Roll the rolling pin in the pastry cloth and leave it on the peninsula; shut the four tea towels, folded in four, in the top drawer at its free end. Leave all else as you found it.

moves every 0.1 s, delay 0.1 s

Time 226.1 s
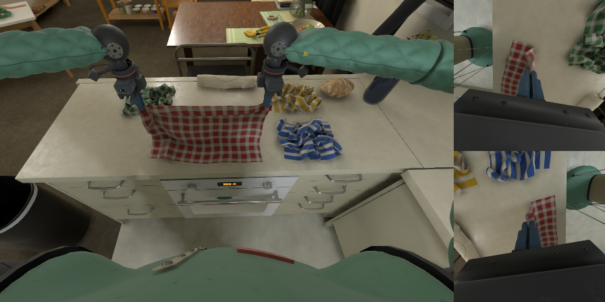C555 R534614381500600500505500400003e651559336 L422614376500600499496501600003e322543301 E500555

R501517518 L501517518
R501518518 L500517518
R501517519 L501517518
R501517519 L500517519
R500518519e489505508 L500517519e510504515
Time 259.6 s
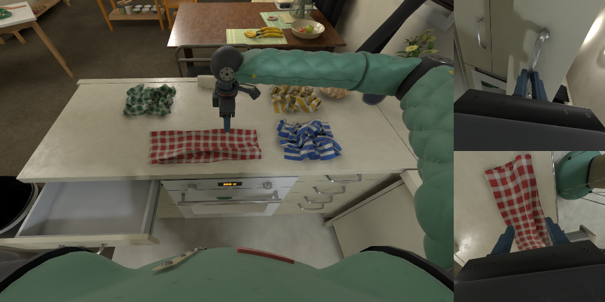C555 R499621365500600500502500400064e624570354 L362696267496531595500405531011e306571238 E500555

hold
hold
hold
L500499496
L500499494
L500499491
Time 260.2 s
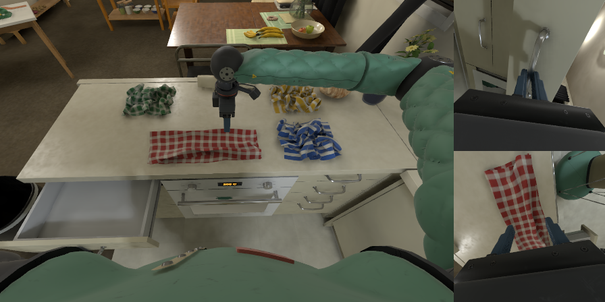C555 R499621365500600500502500400064e624570354 L362696265496531595500405531011e306571238 E500555

L500499491
L500499491
L500499491
L500499491
L500499491e500500495
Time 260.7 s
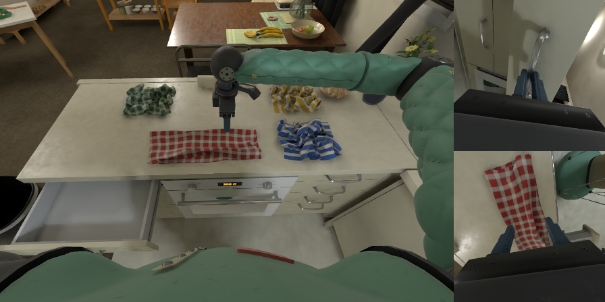C555 R499621365500600500502500400064e624570354 L362696262496531595500405531011e306572238 E500555

L500499491e499497494
L500499491
L500499491
L500499491
L500499491
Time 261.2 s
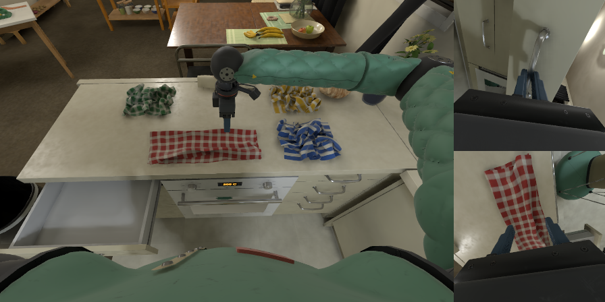C555 R499621365500600500502500400064e624570355 L362696259496531595500405531011e307573237 E500555

L500499491
L500499491
L500499491
L500499491e500500495
L500499491e499497493
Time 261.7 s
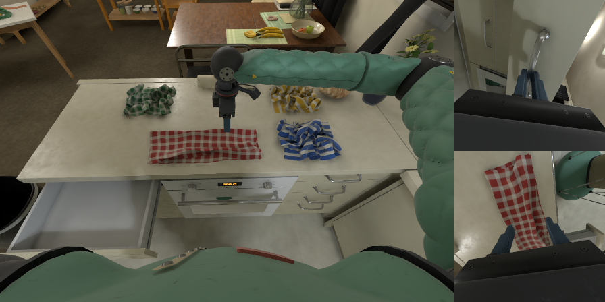C555 R499621365500600500502500400064e624570355 L362696255496531595500405531011e307574237 E500555

L500499491
L500499491
L500499491
L500499491
L500499491
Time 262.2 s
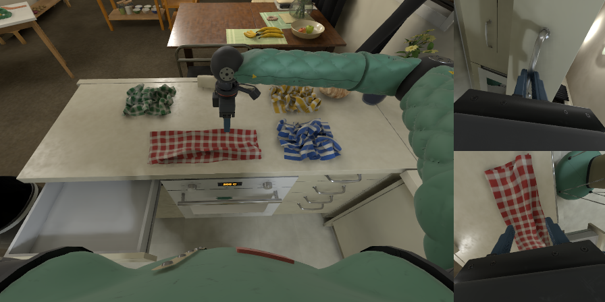C555 R499621365500600500502500400064e624570355 L363696252496531595500405531011e307574235 E500555

L500499491
L500499491
L500499491
L500499491
L500499491
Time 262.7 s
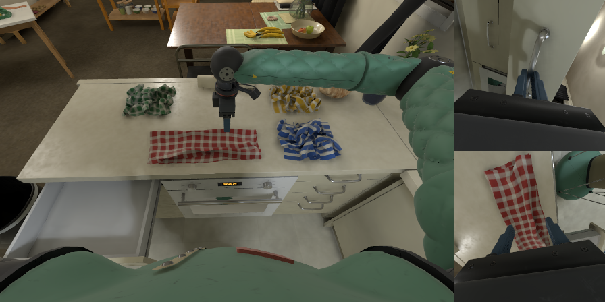C555 R499621365500600500502500400064e624570355 L363696249496531595500405531011e307575235 E500555

L500499491
L500499491
L500499491e499497495
L500499491
L500499491
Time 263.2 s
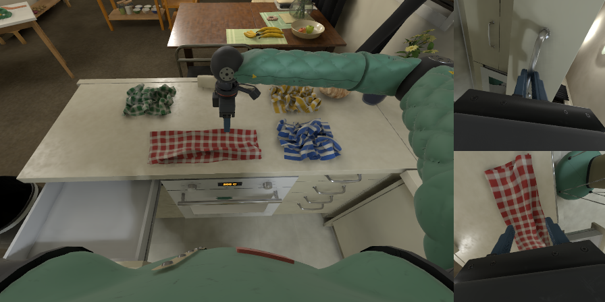C555 R499621365500600500502500400064e624570355 L363696246495531595500405531011e307576233 E500555

L500499491
L500499491
L500499491
L500499491
L500499491
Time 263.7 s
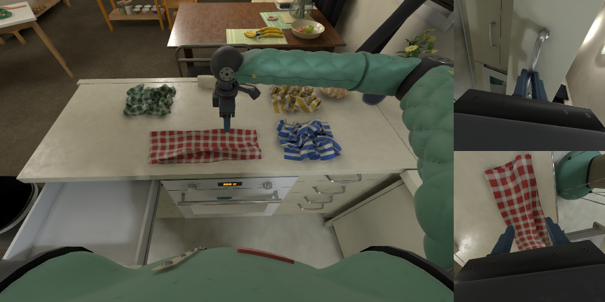C555 R499621365500600500502500400064e624570355 L363696243495531595500405531011e307577233 E500555

L500499490
L500499491
L500499491
L500499491
L500499491
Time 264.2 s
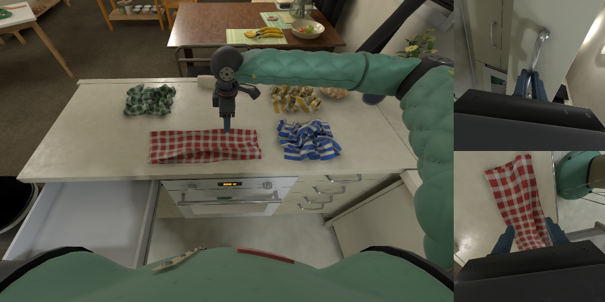C555 R499621365500600500502500400064e624570355 L363696240495531595500405531011e308578233 E500555

L500499491
L500499491
L500499490
L500499491
L500499491
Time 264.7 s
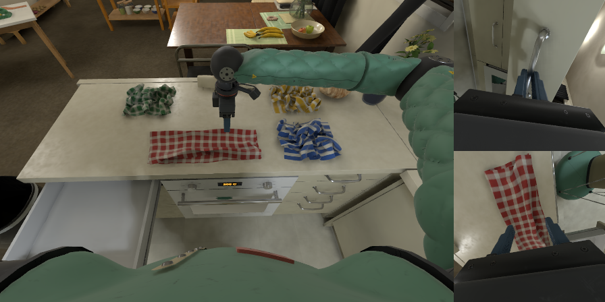C555 R499621365500600500502500400064e624570355 L363696237495531595500405531011e308579232 E500555

L500499491
L500499491e500499495
L500499491e499497495
L500499491e500499496
L500499493
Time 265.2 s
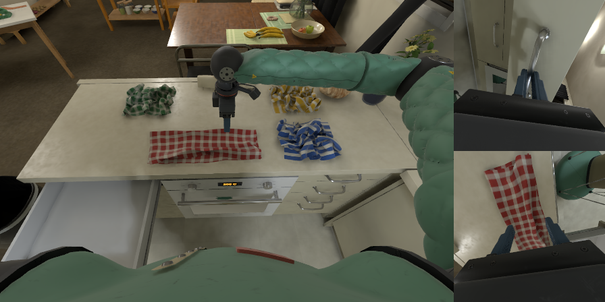C555 R499621365500600500502500400064e624570355 L363696233495531595500405531011e308580231 E500555

hold
hold
hold
L500499498500499499510
L500500498500499499524
L501500499
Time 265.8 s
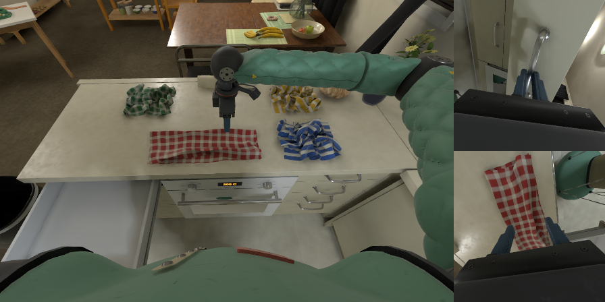C555 R499621365500600500502500400064e624570355 L363696233495531595500405531034e308581231 E500555

L501500498500500500503
L501497490
L501494480500500500503
L502492474
L502490475499500500503e499496491
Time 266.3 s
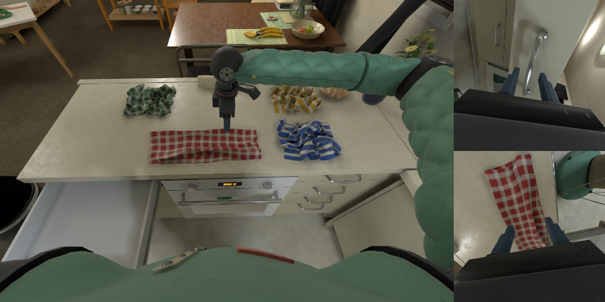C555 R498621365500600500502500400064e624570355 L363694228495531595499405531040e308581230 E500555

L498479483494500500500
L493467492487501499503
L491461498483501499500
L492461499483501499504
L492459498482501499500
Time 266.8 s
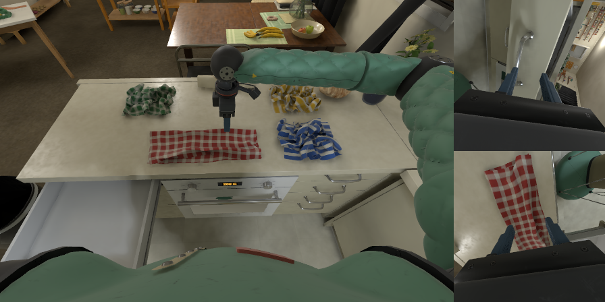C555 R499621365500600500502500400064e624570355 L361679222496549587498413549050e305561228 E500555

L492461499483502498500
L490466506483501498500
L489473515484501499500
L489476519483501500500
L489477519483501500500
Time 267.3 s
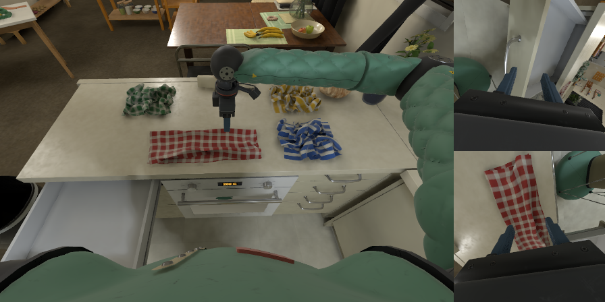C555 R499621365500600500502500400064e624570355 L355662226499573568497432573050e308518230 E500555

L489476519484500500500
L489476519484500500500
L489477519484500499500
L488476519483500499500
L488475519483501500500
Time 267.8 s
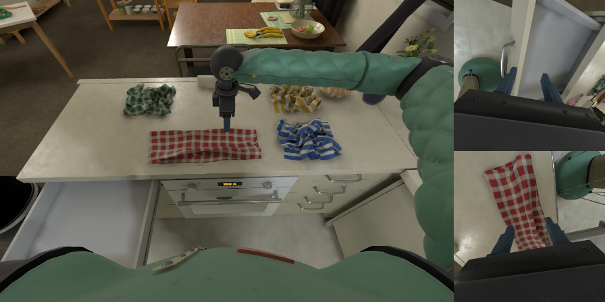C555 R498621365500600500502500400064e624570355 L349649236500590543497457590050e321484238 E500555

L490477517485501500500
L494486510490500500500
L498495503
hold
hold
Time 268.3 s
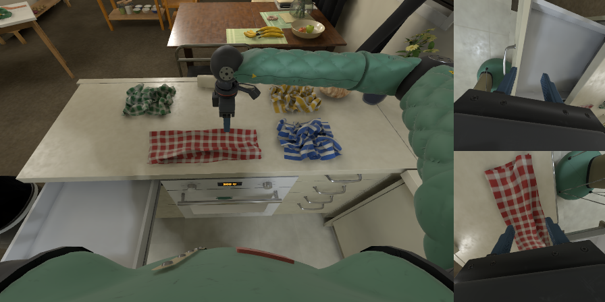C555 R498621365500600500502500400064e623570355 L345641242500597526497474597050e334465247 E500555

hold
hold
L501501499
hold
hold
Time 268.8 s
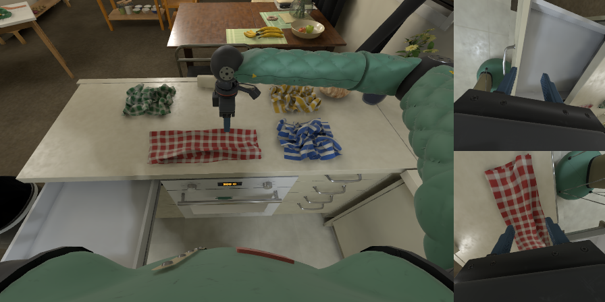C555 R498621365500600500502500400064e624570355 L345641242500597526497474596050e334466247 E500555

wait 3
L501501500
L501501501501500500500
L501502502502500501500
L500502504502501501500
L500503506503501501500e497502493
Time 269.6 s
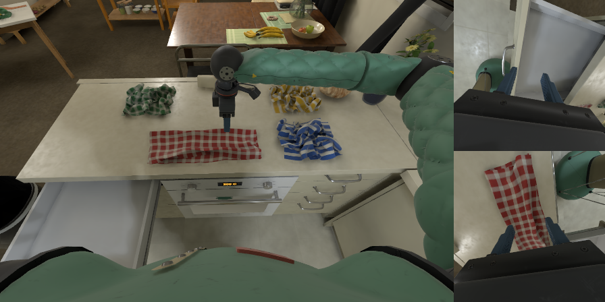C555 R498621365500600500502500400064e624570355 L345642243500596527497473596050e333466247 E500555

L500503508504501501500e496502490
L500503508504500502500e496504490
L499503510504501503500e496504490
L499504512505501503500e495505489
L499504513505501503500e494506488
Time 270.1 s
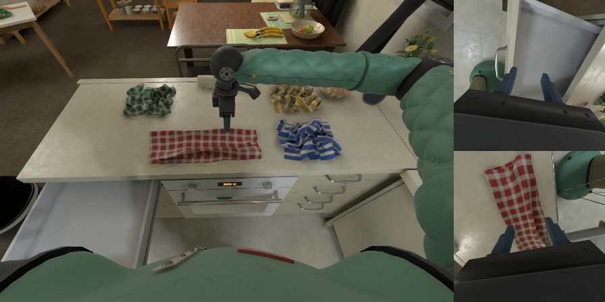C555 R498621365500600500502500400064e624570355 L344643248497594533500467594050e331468243 E500555

L498504515506501503500e494508487
L498504516507501503500e493508486
L498505516507501504500e493510485
L497504518507501505500e493511484
L497504520507501505500e492512484
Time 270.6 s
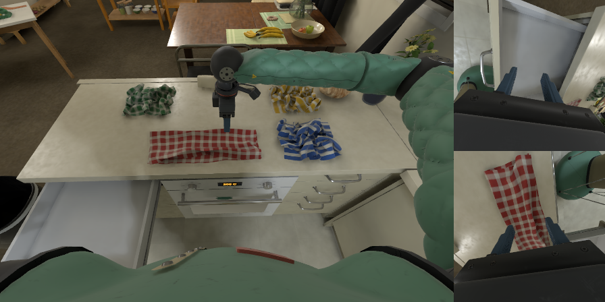C555 R498621365500600500502500400064e624570355 L342646257492589544504456590050e327474233 E500555

L497504520506501505500e492513484
L497504521506500506500e491515484
L496504523507500506500e491517483
L496503524507501507500e490518483
L496503523507501507500e490519483
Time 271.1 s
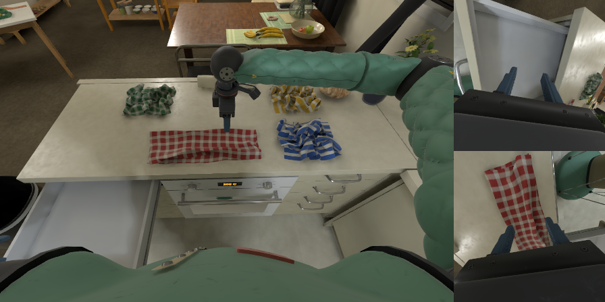C555 R498621365500600500502500400064e624570355 L340648268485583553510448585050e324480226 E500555

L496503524506500508500e490521484
L495503525506500508500e490523485
L495502526505500508500e491524486
L495502525504499509500e490524487
L496502526503499509500e490527488
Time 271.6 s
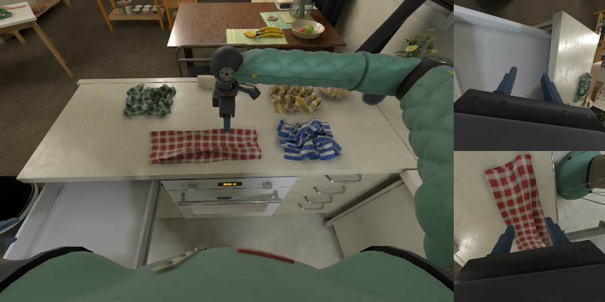C555 R499621365500600500502500400064e624570355 L337649281475575561518441579050e319491218 E500555

L497501526503499509500e490527489
L498501526502499509500e490528491
L499501526501499508500e491529492
L499500526500499508500e491529494
L500500525500500508500e491528495
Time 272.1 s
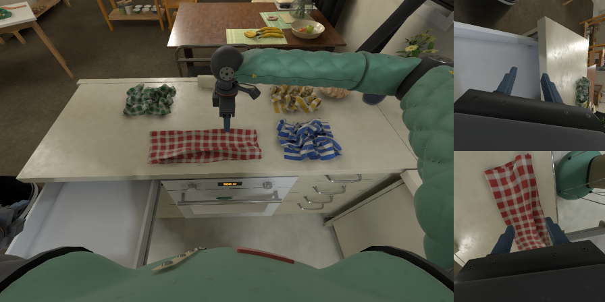C555 R499621365500600500502500400064e624570355 L335650295462568563526442577050e314505212 E500555

L501500525499500508500e492530498
L502500527497500508500e492531501
L503499526496500508500e492530503
L505498526495500507500e492529504
L507497526495501507500e493530507
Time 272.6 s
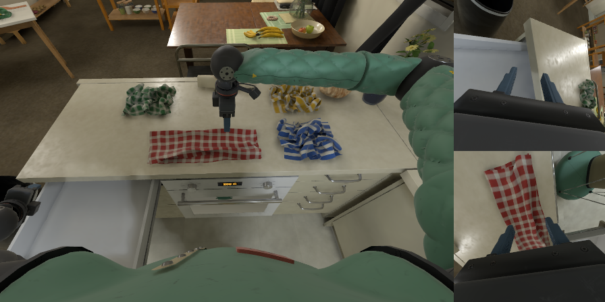C555 R499621365500600500502500400064e624570355 L334649309453564560533450580050e310519211 E500555

L508496526494501506500e494529509
L509496526493502506500e494528511
L511495525492503505500e495526513
L513495525491503504500e495525516
L516495526490504504500e495527519
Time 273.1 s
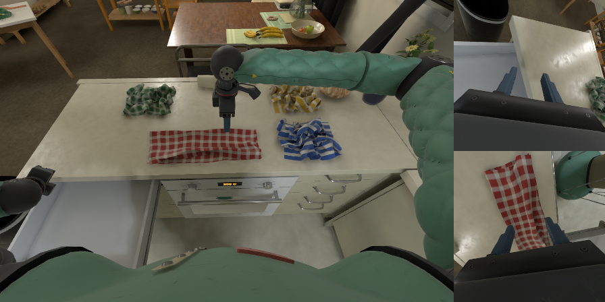C555 R499621365500600500502500400064e624570354 L338648323448566554540464584050e307534216 E500555

L518496527490505503500e496526523
L521498529489506502500e496526529
L525502529488508500500e498526533
L531503533487509499500
L535505533487510497500
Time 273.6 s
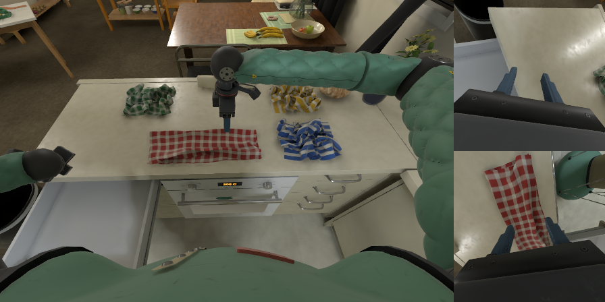C555 R499621365500600500502500400064e624570354 L348647338450574545550482585050e305547228 E500555

L538505533487511496500
L539506531488512496500e504520547
L539505529489511496500e506515548
L540502529489511495500e508513548
L540501526490511495500e509510545
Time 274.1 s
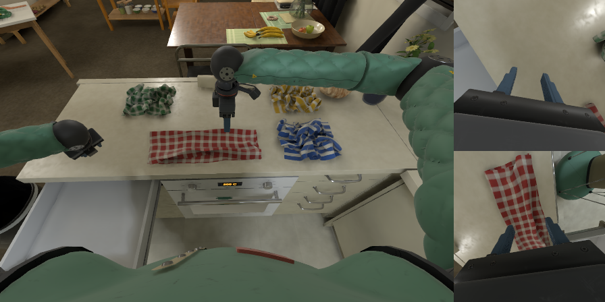C555 R499621365500600500502500400064e624570354 L367649356463586535566497575050e306558251 E500555

L541499525491512496500e511508546
L541495525491512496500e513505547
L541494523491512496500e513504544
L540492521492512496500e515501543
L539491519492513496500e516501541
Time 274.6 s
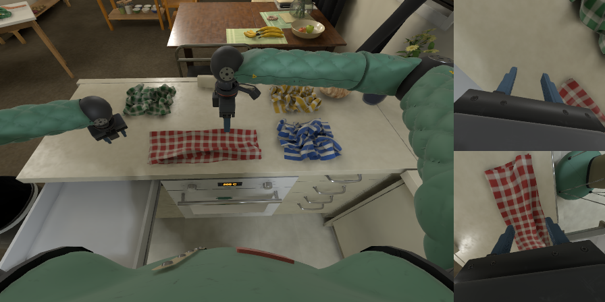C555 R499621365500600500502500400064e624570354 L387648369477594525580504560050e311561274 E500555

L537490517493512496500e516498538
L538489516493511496500e516498537
L536488515494511497500e517497536
L534487512494511497500e517493534
Re499497501 L532486511494510497500e516493531
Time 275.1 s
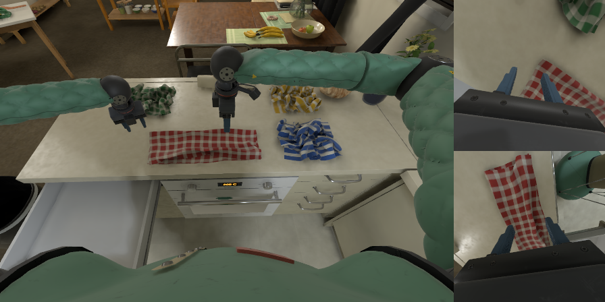C555 R498621364500600500502500400064e624570354 L406643379488598516591505541050e318560293 E500555

L531487510495510498500e516494529
L530488508495509498500e516493528
L528487507495509498500e517493527
L526487507496508498500e515494523
L524488506497507498500e513492520
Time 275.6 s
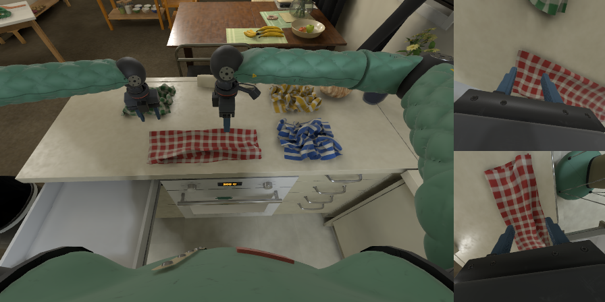C555 R498621364500600500502500400064e623569354 L423635385495600507597504522050e327555309 E500555

L522490504497507498500e513492519
L520489503497507498500e511494516
L518490503497505498500e511494515
L515492502498504499500
L513493502498504499500
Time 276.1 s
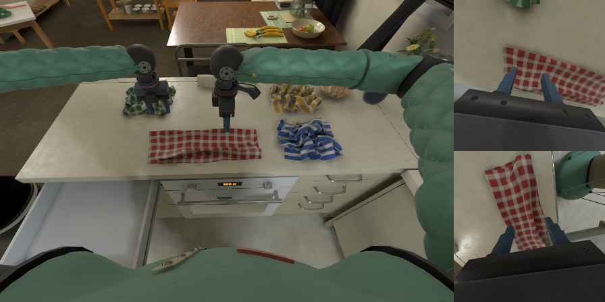C555 R498620364500600500502500400064e623569354 L432630388499600503599501512050e332552315 E500555

L511495500498504499500
L509495500
L507496500500502500500e507496508
L505498500e506496507
L503499499
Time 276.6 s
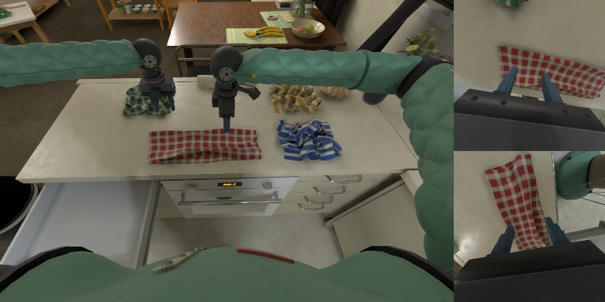C555 R498621364500600500502500400064e623569354 L437627389500600500600500506050e335551319 E500555

hold
hold
hold
R500503497500493500500 L504502499
R498505495500486500497 L508503500
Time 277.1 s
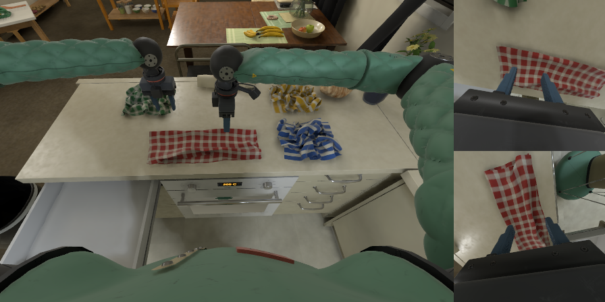C555 R498621364500600500502500400064e623569354 L438627389500600500600500505050e335549319 E500555

R498506494500483500500 L510503501
R498506493500482500500 L510503501
R498506493500482500500 L509504500
R498507493500482500500 L510504500
R498507494500483500500 L509503500
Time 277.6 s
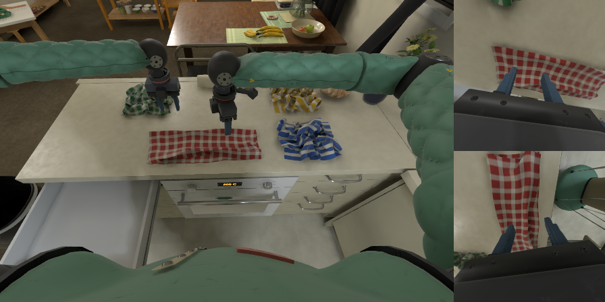C555 R497623362500600500531500405061e622569355 L442628389500600500600500505050e337550323 E500555

R498507494500483500497 L510503501
R498506494500483501500 L510503501
R498506493500483501500 L510503501
R497506493500483500500 L510503500
R497506494500483500497 L509503500
